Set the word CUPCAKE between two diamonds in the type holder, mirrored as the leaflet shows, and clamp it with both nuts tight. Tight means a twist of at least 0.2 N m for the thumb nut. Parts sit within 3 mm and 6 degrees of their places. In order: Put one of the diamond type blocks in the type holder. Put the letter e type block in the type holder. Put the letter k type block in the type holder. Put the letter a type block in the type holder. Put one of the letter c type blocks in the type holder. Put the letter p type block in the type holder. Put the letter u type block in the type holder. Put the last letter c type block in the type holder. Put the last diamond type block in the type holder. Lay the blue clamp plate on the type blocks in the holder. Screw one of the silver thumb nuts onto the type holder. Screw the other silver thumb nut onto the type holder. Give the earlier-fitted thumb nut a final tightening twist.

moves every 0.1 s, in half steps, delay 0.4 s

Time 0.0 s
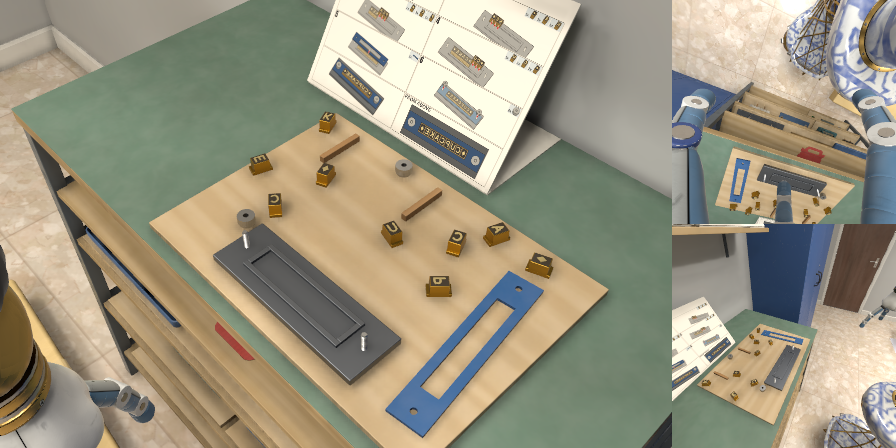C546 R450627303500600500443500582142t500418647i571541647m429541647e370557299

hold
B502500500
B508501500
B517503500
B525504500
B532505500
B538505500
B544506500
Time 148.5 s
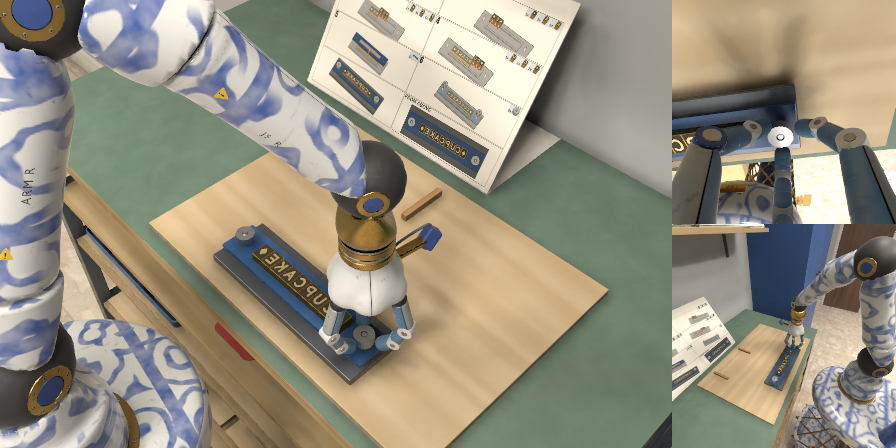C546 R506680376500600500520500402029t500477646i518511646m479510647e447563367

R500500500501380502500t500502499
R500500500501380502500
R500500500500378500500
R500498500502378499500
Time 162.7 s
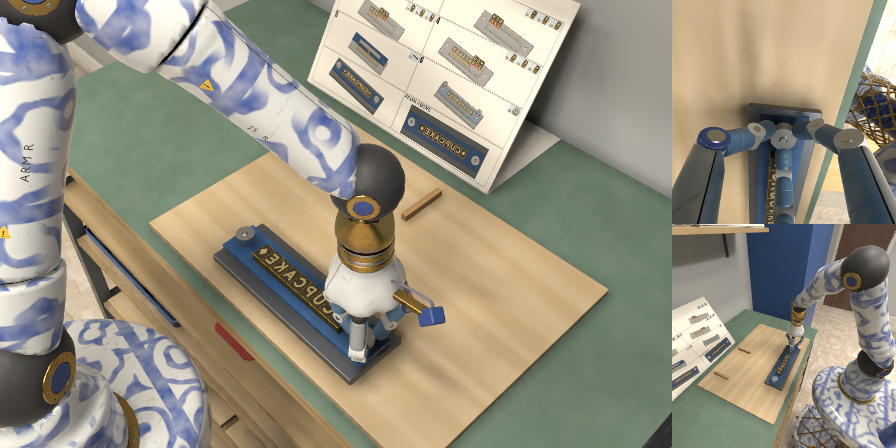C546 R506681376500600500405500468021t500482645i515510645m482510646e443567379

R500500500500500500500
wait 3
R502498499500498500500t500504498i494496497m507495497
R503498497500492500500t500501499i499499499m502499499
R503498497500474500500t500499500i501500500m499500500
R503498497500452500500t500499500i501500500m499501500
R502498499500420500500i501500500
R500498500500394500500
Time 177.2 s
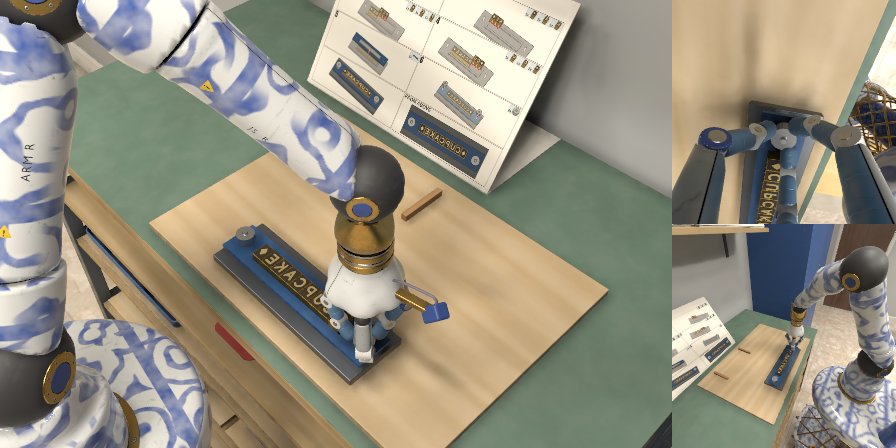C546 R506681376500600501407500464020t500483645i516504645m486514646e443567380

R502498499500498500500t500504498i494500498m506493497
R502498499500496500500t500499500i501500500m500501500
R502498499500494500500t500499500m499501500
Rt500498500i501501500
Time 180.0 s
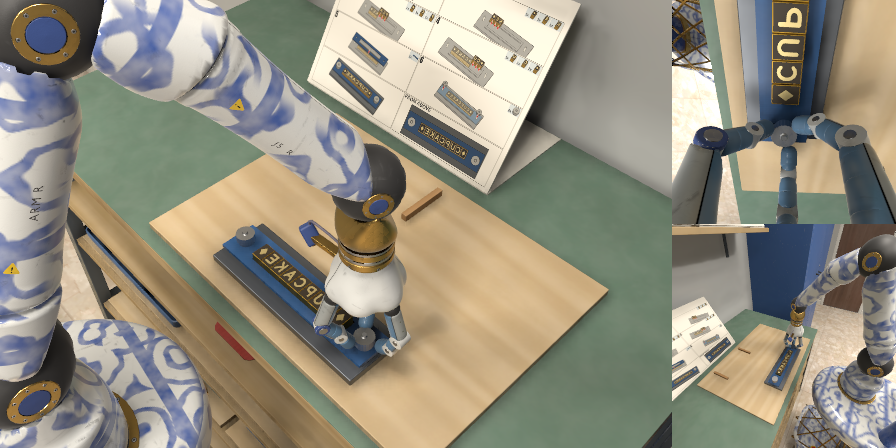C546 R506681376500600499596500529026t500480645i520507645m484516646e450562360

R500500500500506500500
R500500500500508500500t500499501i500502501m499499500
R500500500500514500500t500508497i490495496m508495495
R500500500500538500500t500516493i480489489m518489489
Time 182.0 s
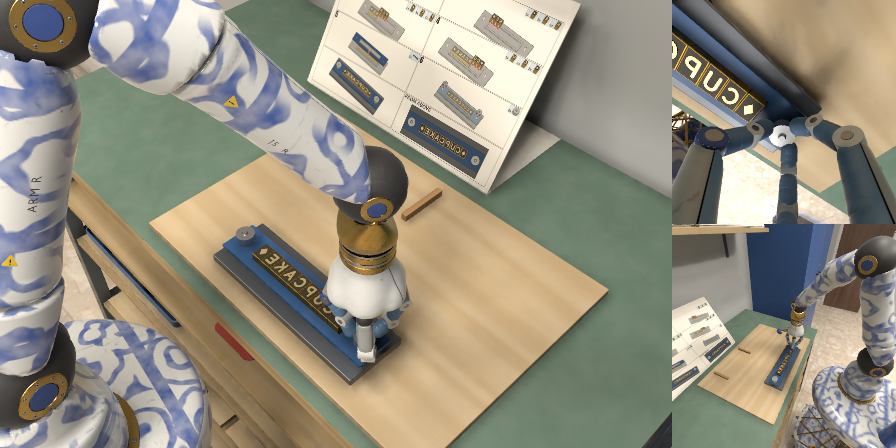C546 R506681376499600500580501440020t500480645i517505644m490512644e449563364

hold
hold
hold
hold
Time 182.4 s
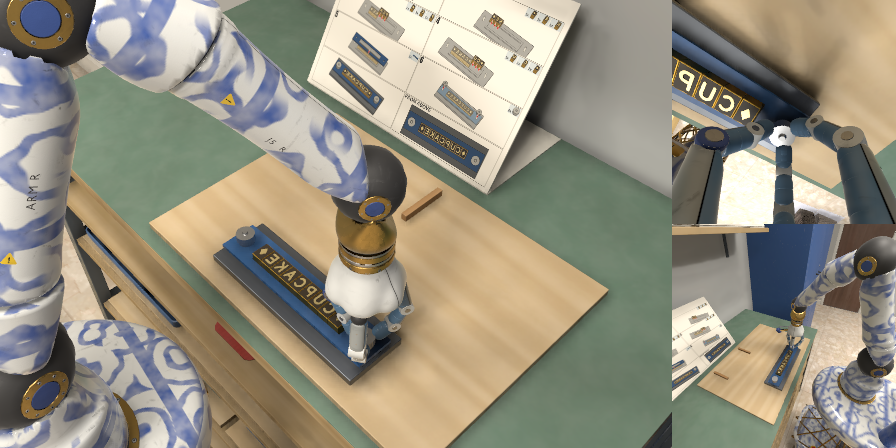C546 R506681376500600500573500431020t500480645i517507645m486508645e448563365

R500500500500496500500t500514494i483496492m514486490
R500500500500490500500t500504498i495499498m504495497
R500498500500488500500t500499500i501500500m499500500
R500498500500488500500t500499500i501501500m499500500
Rt500499500i501501500m499500500
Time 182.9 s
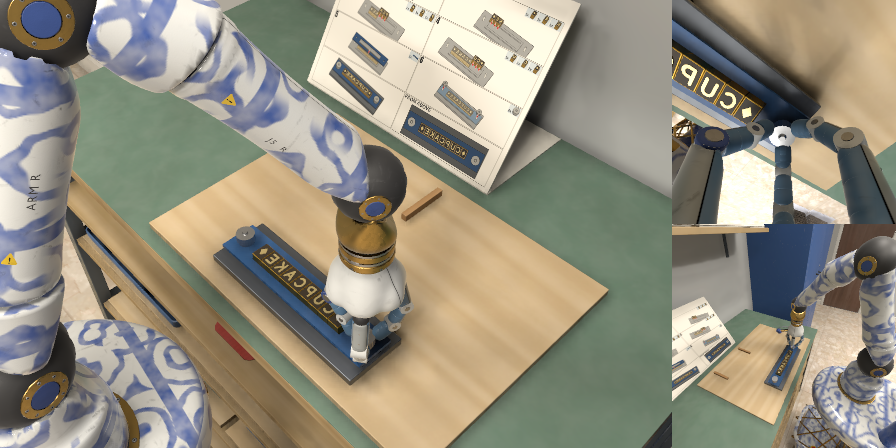C546 R506681376500600500577500436020t500480645i516508645m485507645e448563365

R500496500
R500476500500500500500
R500456500500498500500
R494460505500490500500i501501500m498502500
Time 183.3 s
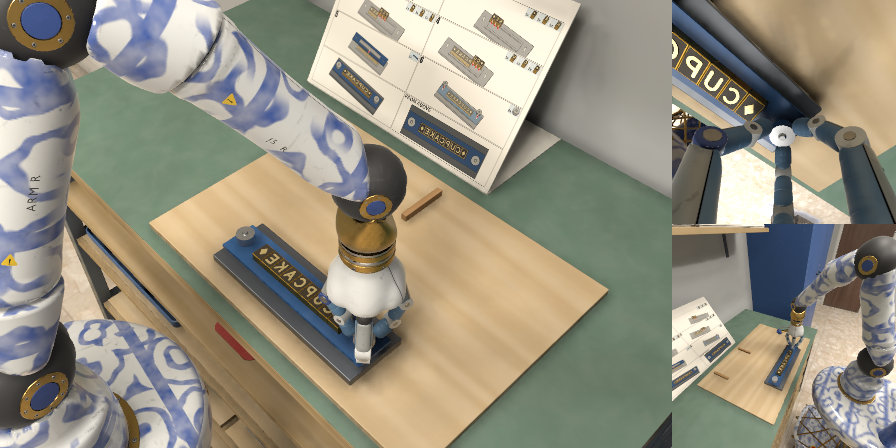C546 R506681376500600500582500443025t500478646i518508645m484508645e448563365

R486476514500478500500i502502501m497503501
R470486533500450500500t500499501i502503501m496503501
R453492549500422500500i502502501
R443496560501404502500t500499501
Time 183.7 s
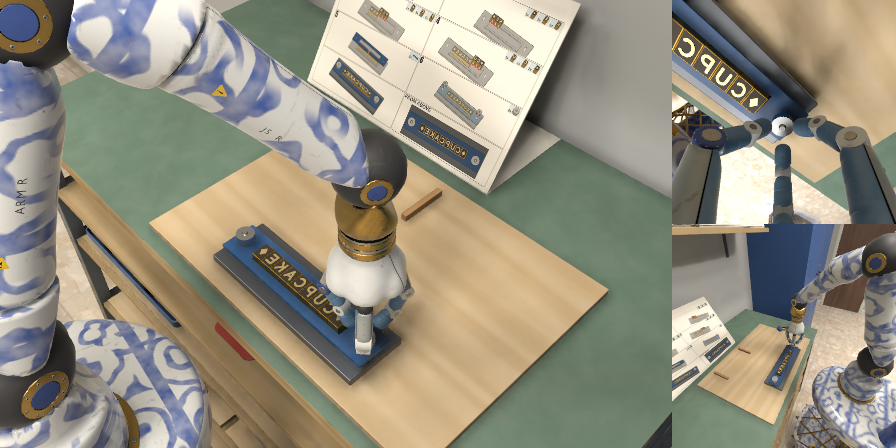C546 R506675376500600500583500444025t500477646i518509645m483508645e446561362

R440498565501396502500t500499500m499501500
R438500567501394502500
R438500567500396500500i501501500
R438500567500396500500
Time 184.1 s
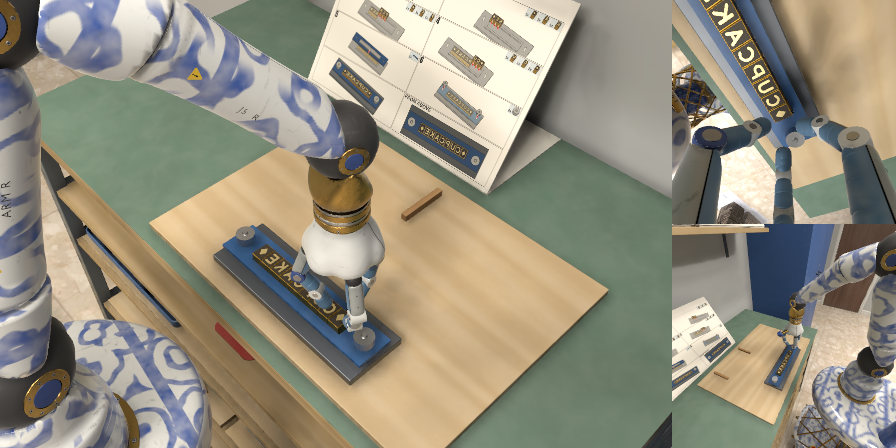C546 R499672384501600500599499484031t500476646i520511646m479511646e441559359

R438500567501394502500
R438500567501394502500
R440500565501396502500
R442502561501400502500
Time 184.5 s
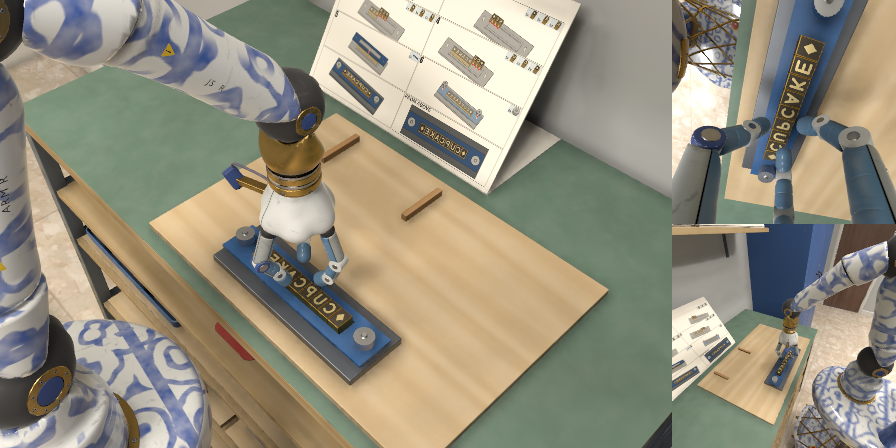C546 R486672398501600499582500557033t500476646i521512646m479512646e437558358

R446504555501410502500
R462510539501436502500
R478514523501462502500
R492510509
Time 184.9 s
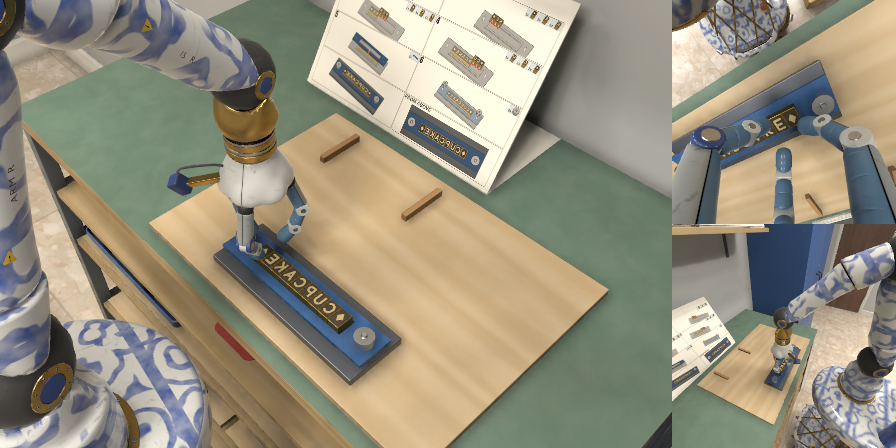C546 R473672412501600500519500598033t500476646i522512646m479512646e435559361

hold
R500500500500500500500
hold
hold
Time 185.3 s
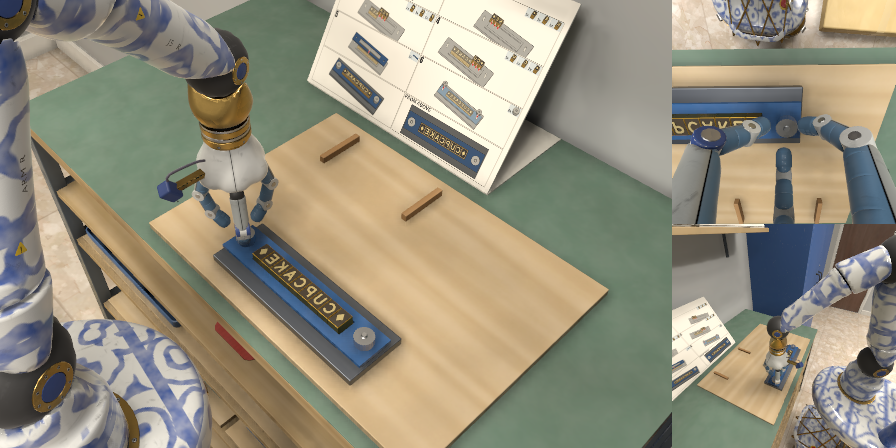C546 R466675419500600500478500598033t500476646i522512646m479512646e436560365

R503508500
R505518503
R504524505
R501522502
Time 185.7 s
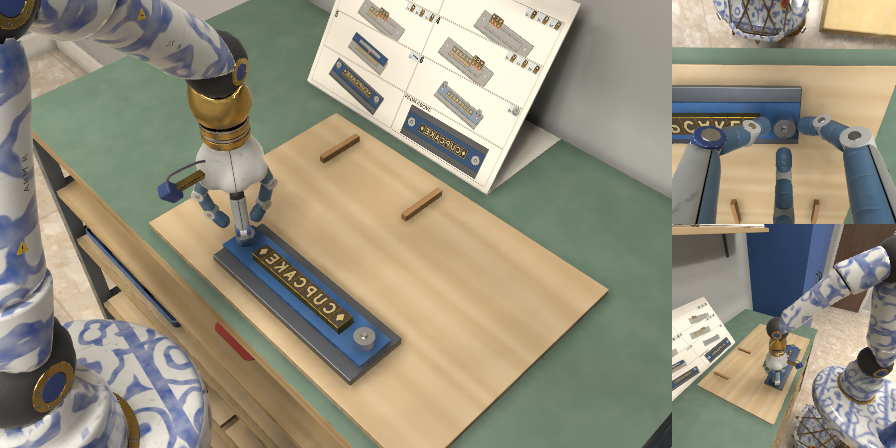C546 R466675419500600500478500597033t500476646i522512646m479512646e436560365

R499516498
R500510500
hold
R500502500
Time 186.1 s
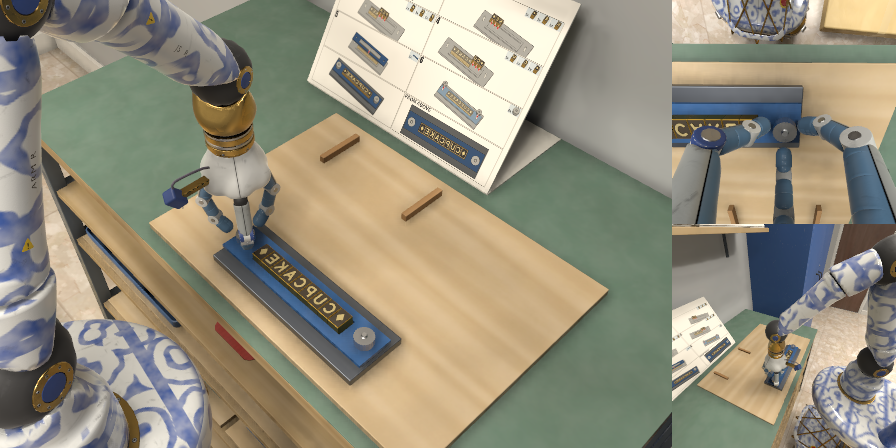C546 R467679420500600500478500598033t500476646i522512646m479512646e437561368

hold
hold
R500498500500502500500t500502500i498499500m502499500
R500498500500504500500t500505500i497498500m504498500
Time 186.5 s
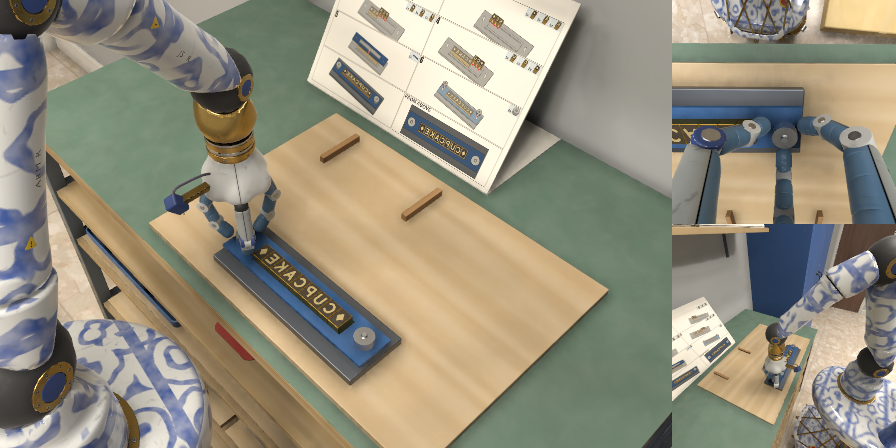C546 R467681420500600500478500598033t500476646i522512646m479512646e438562369

R500500500500506500500i497498500
R500500500500512500500t500505500i496498500m504498500
R500500500500530500500t500504500m499500500
R500500500500550500500t500499500i496498500
R500500500500570500500t500504498i494497498m507496497
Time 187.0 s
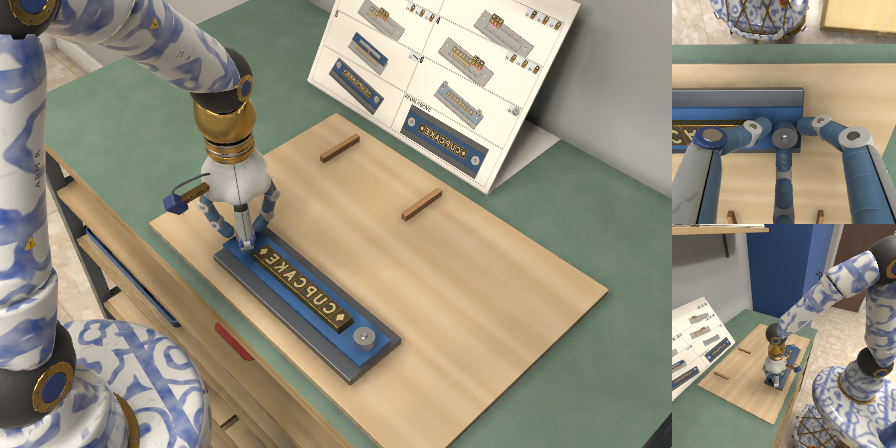C546 R467681420500600500479500598029t500478646i520512646m480511646e438562369

R500500500500584500500t500512494i485492492m517490492e485500507
R502500499500592500500t500520490i476487484m525486485
R500498500500594500500t500518491i476490485m521485486
R502498499500594500500t500517491i476492486m519484487
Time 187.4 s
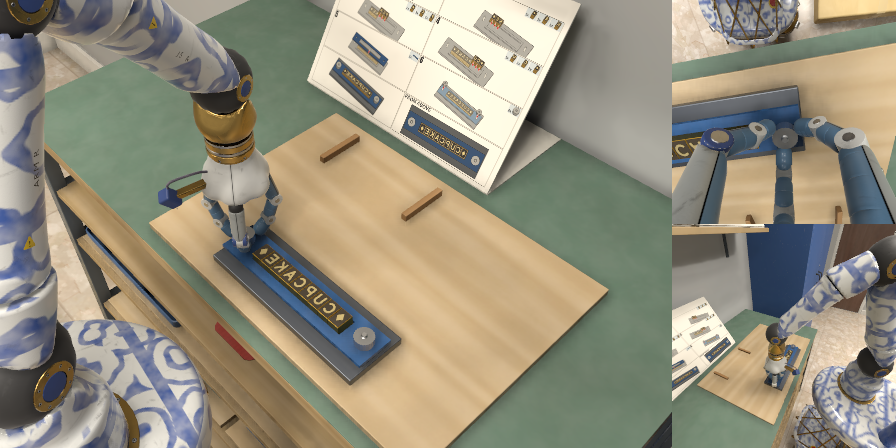C546 R467681420500600500500500600025t500481647i518510647m481511647e438562370

R502498499500592500500i475494487m517482488
R503498500500580500500i473497486m518481486
R503498500500566500500t500518490i470497484m520479484
R503498500500558500500i470498484m519479484
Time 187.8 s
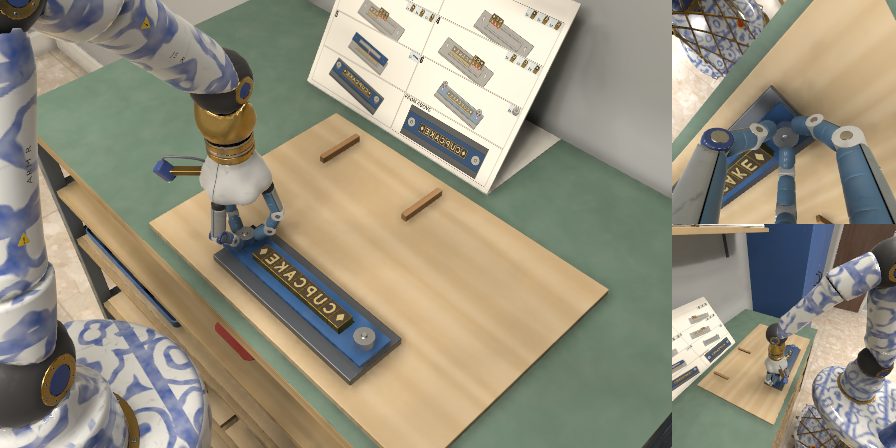C546 R466681420500600500560500580021t500483646i518505646m486513646e435562371

R503498500499556498500i469498484
R503498500499554498500i469499484
R504498499502552499500
R504498499502542499500t501518490i468500484m520480484
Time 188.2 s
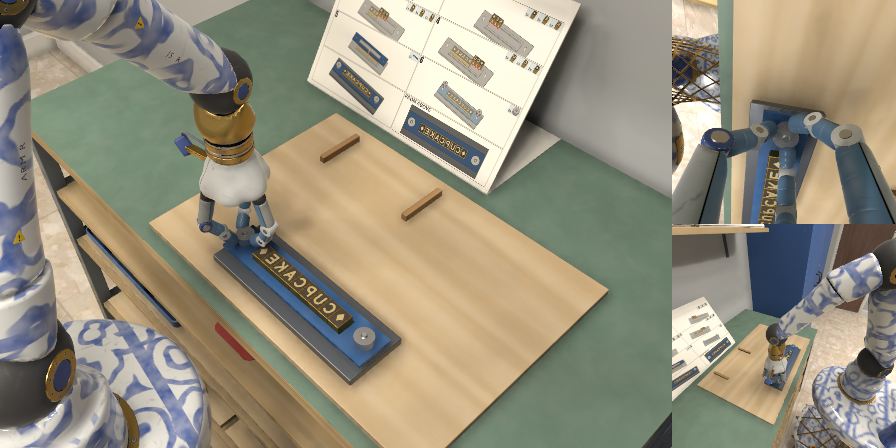C546 R466681420500600500594500534020t500484645i519503645m486512645e433562372

R503498497500528500500
R503498497500520500500t501518490i468502484m520479484
R505498496500518500500
R505498496500520500500
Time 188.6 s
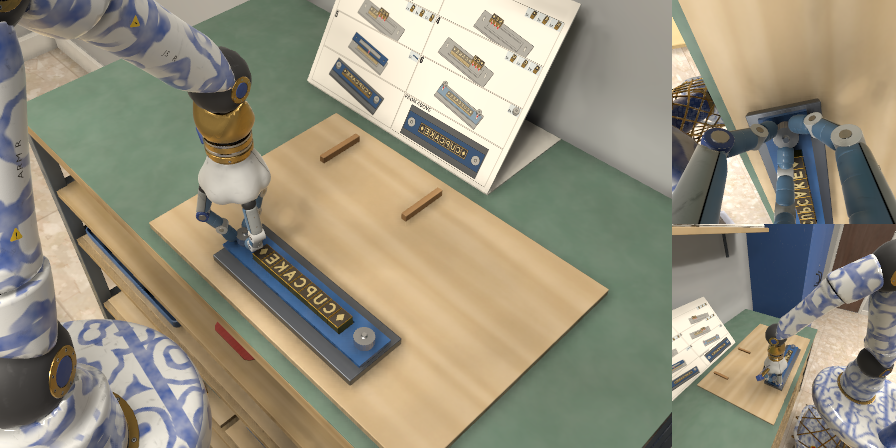C546 R466681420500600500600500495020t500484645i519503645m485511645e432562373

R505498496500520500500t501518490i467503484m520479484
R505498496500520500500
R505498496500518500500
R505498496500518500500
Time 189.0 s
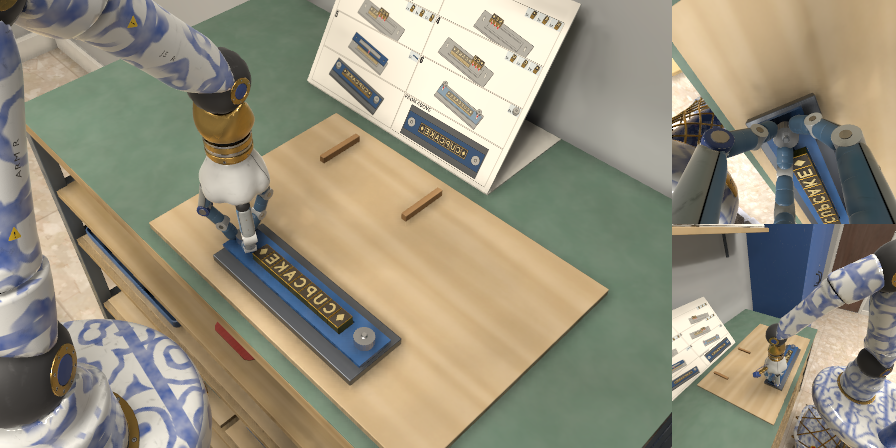C546 R466681420500600500598500478019t500484645i519504645m485510645e431562373

R502500499500496500500t501518490i467503483m522481483
Rt501518490
Rt501517490m523482483
Rt501517491
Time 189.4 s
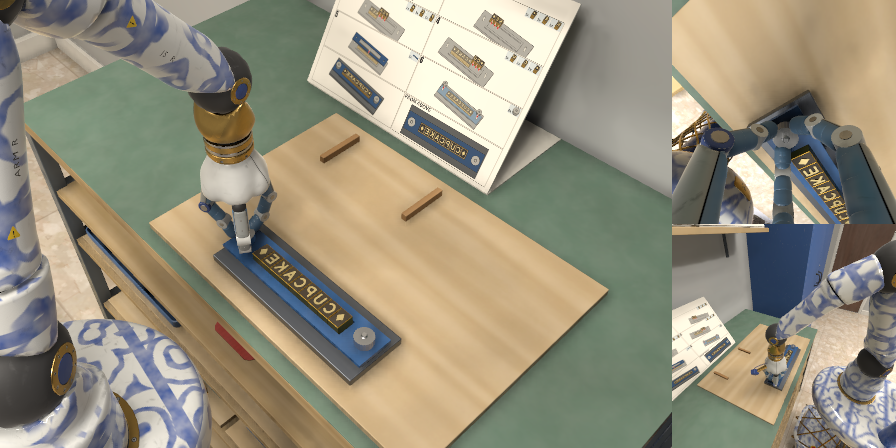C546 R466681421500600500594500466020t500484645i518505645m483508646e431562374

Rt501517491
R502500499t501516491
Rt501516491
Rt501516491
Rt501516492m524483483
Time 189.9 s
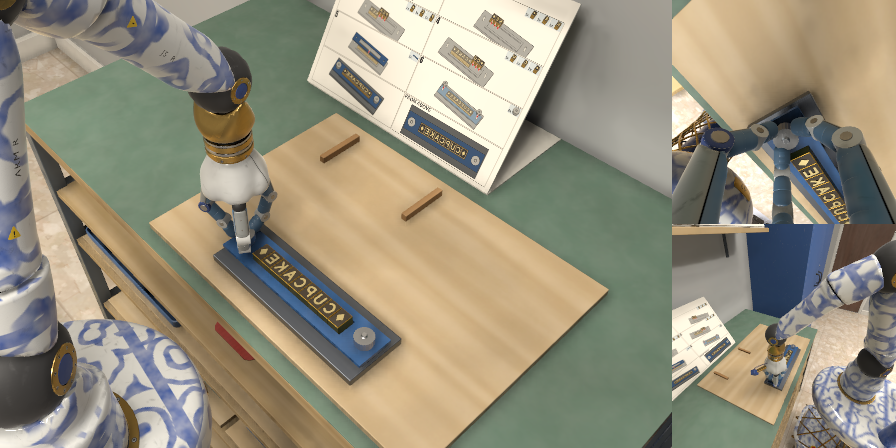C546 R466681421500600500595500467019t500485645i517507645m482508646e431562374

R500500500t501516492
Rt501516492m525483483
Rt501515492
Rt501515492i469501484
R502500499500500500500t501512494i474499487m521485487
R502500496500496500500t500505498i491498496m509494496
R503498495500490500500t500499500i500501500m500500501
R502498496500488500500i500501500m499501500
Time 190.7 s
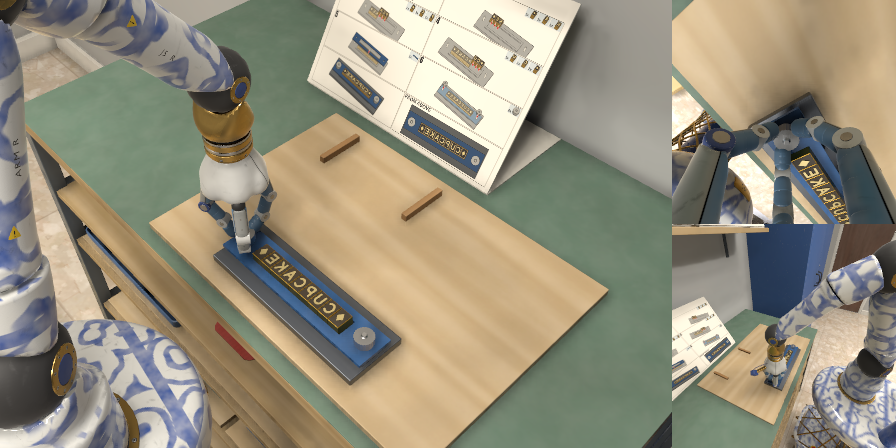C546 R466681421500600500595500468019t500485645i516508645m482509646e431562374

R502500496500488500500t500499499i500502500m498501500
R502500499500492500500t500499499i500502499m498501499
R502496499t500495500i503504500m496503500
R500480500t500487500i509508500m491506500
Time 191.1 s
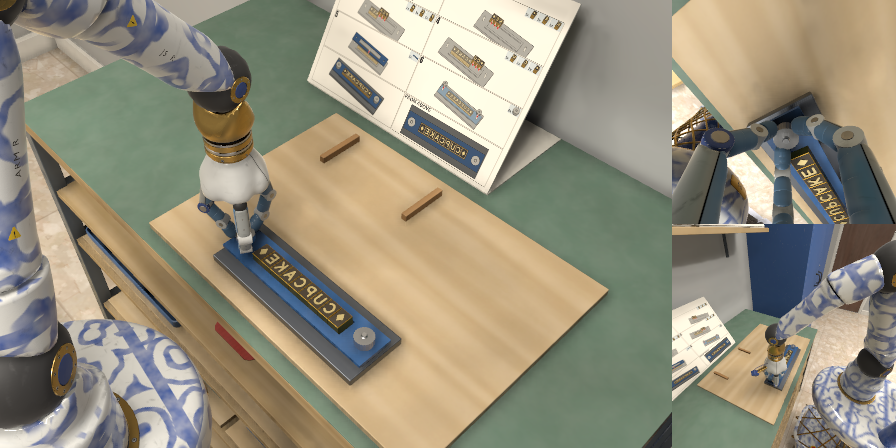C546 R466681421500600500596500473023t500483646i519507646m481509647e431562374

R500464500t500481501i514510501m487509501
R500454500t500481501i515510501m485510501
R500454500t500486500i512508500m488508500
R497462497t500493500m494504500
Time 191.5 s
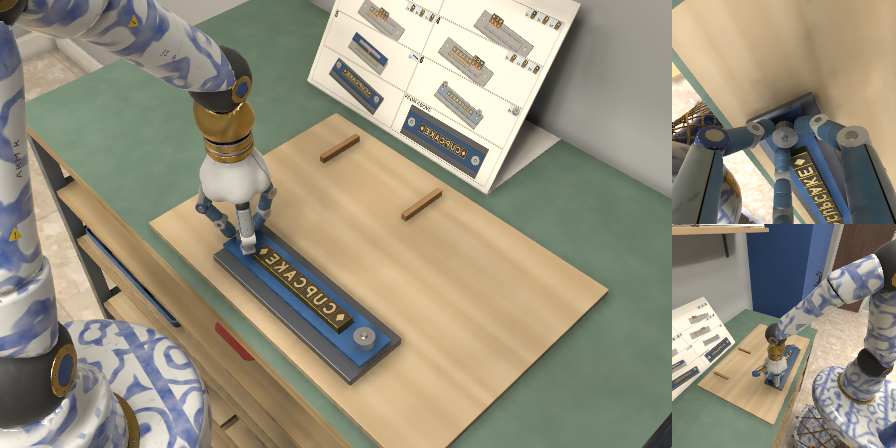C546 R466680420500600500597500477030t500479645i521510646m478511646e431562373

R493472495500502500500i503502500
R484460487500506500500
R478438479500508500500
R473426473498510501500
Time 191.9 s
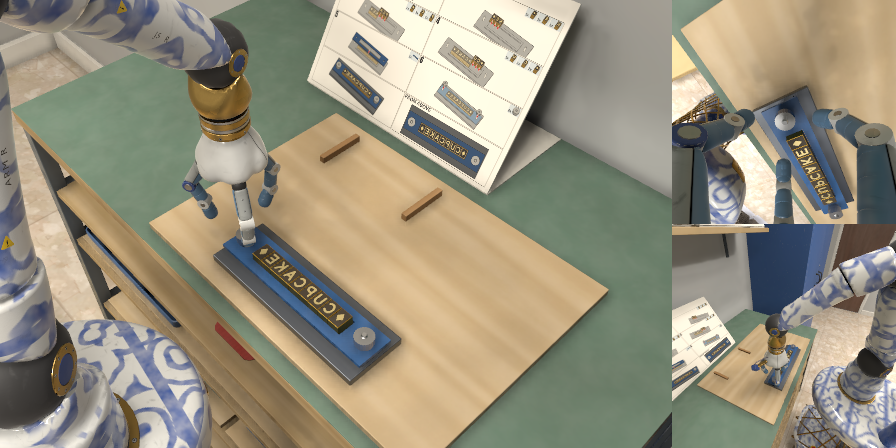C546 R466671420500600500597500477070t500457646i537521647m462521647e430560367

R472428476498512501500
R479446484
R488468489498504501500
R496486495
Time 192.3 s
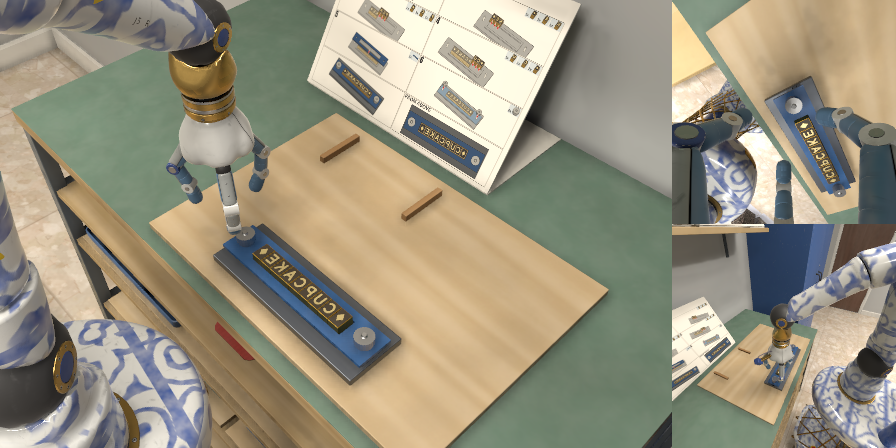C546 R463661417500600501596500473073t500456646i539522647m461522647e428557358

hold
hold
hold
hold
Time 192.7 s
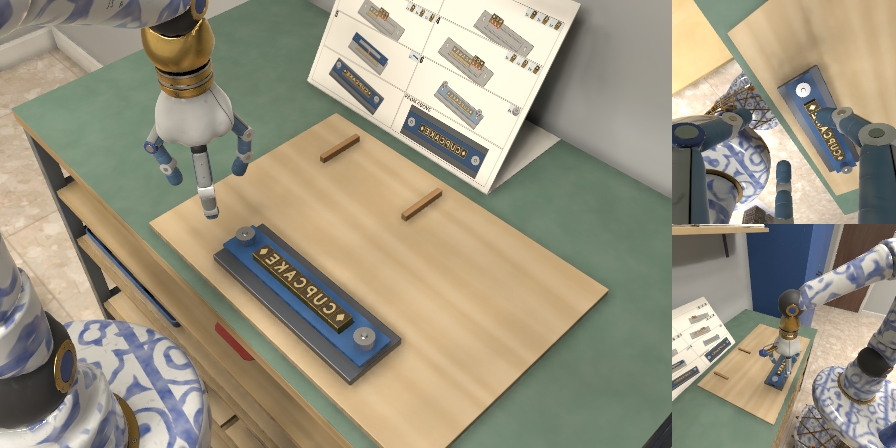C546 R459651414500600500595500468073t500456646i539522647m461522647e427556347

hold
hold
hold
hold
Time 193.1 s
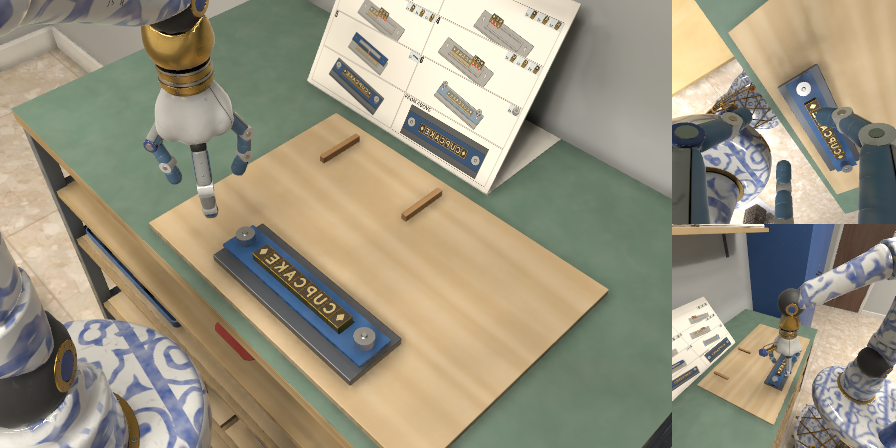C546 R459651414500600500595500468073t500456646i539522647m461522647e427556347

hold
hold
hold
hold
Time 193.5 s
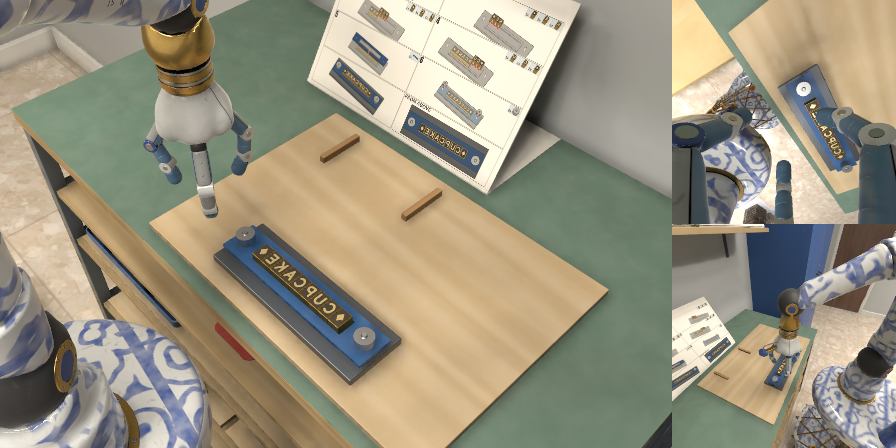C546 R459651414500600500595500468073t500456646i539522647m461522647e427556347

done
